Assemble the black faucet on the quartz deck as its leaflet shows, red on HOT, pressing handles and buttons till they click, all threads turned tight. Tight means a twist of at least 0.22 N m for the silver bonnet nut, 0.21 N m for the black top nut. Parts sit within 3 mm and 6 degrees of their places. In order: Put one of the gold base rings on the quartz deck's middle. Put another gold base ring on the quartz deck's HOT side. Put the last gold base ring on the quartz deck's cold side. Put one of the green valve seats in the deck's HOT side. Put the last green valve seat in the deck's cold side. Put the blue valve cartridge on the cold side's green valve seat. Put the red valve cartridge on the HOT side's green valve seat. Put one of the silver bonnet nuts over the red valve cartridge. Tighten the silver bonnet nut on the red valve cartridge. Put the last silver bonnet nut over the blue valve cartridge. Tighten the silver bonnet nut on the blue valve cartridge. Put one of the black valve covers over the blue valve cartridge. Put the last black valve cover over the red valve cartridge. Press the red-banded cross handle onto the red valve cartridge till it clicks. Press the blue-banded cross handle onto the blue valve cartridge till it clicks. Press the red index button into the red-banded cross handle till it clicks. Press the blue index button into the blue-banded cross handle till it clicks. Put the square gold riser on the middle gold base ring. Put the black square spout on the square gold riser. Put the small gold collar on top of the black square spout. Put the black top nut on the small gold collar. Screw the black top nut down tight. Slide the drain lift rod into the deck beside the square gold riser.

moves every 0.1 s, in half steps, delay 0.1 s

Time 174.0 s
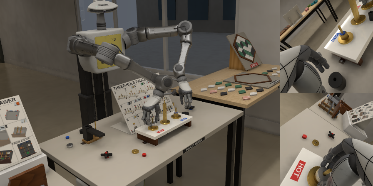C518 R507656606500600500419500441034t514522634i527572635m507573634r488546561e451560620 L562659677500600500469500595061t512488634i525410635m507410635r489457571e576548763

Rt500499500r501497507
Rt500502500m500502500r501499506
Rr500500504
R498498500500478500500
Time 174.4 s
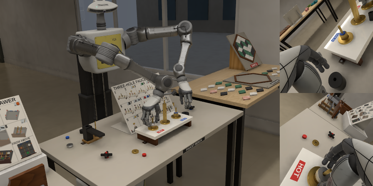C518 R507656606500600500419500441042t514521634i526579636m507579635r490543569e451560620 L562659677500600500469500595061t512488634i525410635m507410635r489457571e576548763

R498498498500438500500
R498498498500410500500r500500501e466470475
R496498501500400498500
R498498500500398498500e446470468
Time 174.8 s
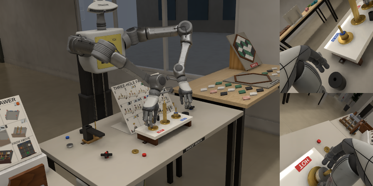C518 R507656606499600500456500410041t514522634i526579636m507579635r489543571e447556617 L562659677499600500469500595061t512488634i525410635m507410635r489457571e576548763

R498500500500400500500
R498500502502400500500e436482468
R498498502502400498500
R498498500502400498500e426488469
